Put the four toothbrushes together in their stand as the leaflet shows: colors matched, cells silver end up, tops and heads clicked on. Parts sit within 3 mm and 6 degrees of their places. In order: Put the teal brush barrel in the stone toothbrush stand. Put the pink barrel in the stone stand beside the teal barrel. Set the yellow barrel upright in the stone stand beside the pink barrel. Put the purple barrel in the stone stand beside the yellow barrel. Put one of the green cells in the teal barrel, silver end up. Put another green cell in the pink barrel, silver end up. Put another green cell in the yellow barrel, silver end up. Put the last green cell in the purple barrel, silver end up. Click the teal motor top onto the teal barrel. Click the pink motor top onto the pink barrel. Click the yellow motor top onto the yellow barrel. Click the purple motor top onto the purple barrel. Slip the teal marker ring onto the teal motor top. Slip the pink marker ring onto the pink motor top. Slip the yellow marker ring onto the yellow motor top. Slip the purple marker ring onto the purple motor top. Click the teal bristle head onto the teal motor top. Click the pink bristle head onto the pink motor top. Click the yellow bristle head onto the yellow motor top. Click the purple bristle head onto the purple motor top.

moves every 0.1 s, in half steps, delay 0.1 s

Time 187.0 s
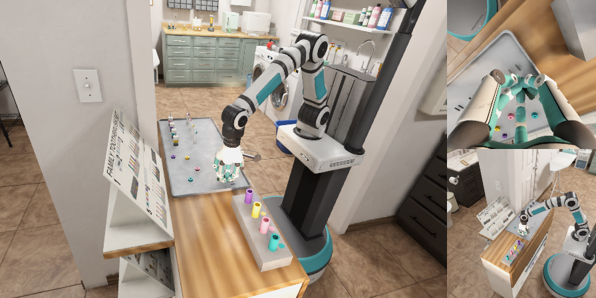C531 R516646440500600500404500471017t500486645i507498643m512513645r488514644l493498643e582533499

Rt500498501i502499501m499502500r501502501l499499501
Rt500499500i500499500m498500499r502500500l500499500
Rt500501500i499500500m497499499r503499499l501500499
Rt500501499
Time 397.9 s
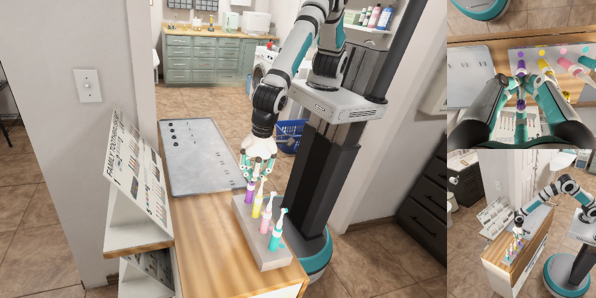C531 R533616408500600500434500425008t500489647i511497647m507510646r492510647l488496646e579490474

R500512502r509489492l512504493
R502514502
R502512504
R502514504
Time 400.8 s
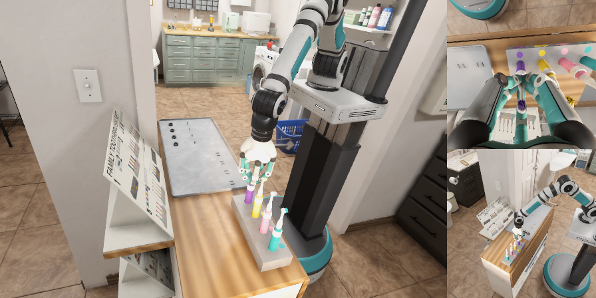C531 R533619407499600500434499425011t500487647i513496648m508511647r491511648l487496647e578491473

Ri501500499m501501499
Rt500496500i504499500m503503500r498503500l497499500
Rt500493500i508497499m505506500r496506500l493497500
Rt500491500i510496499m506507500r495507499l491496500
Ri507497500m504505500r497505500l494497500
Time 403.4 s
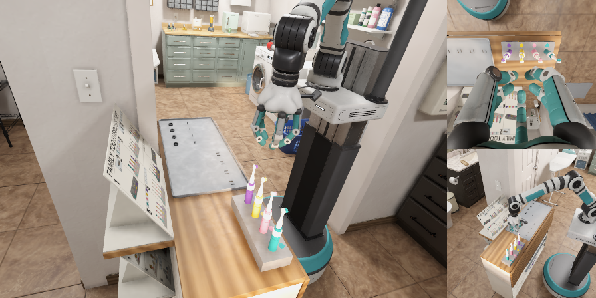C531 R537575393500600500440500420030t500477646i522493647m514519646r486519647l478493646e586482478

hold
hold
hold
hold
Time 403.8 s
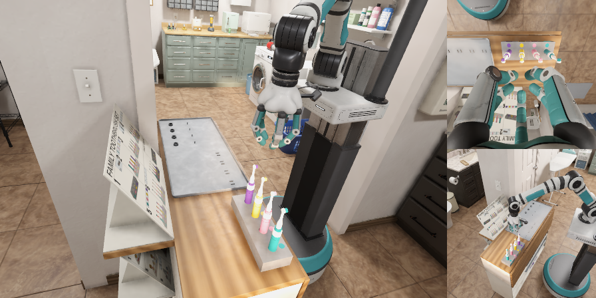C531 R537575393500600500440500420030t500477646i522493647m514519646r486519647l478493646e586482478

hold
hold
hold
hold
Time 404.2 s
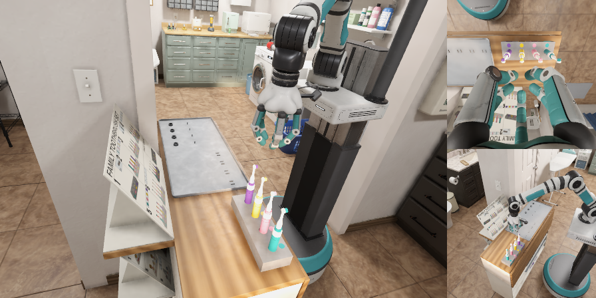C531 R537575393500600500440500420030t500477646i522493647m514519646r486519647l478493646e586482478

done
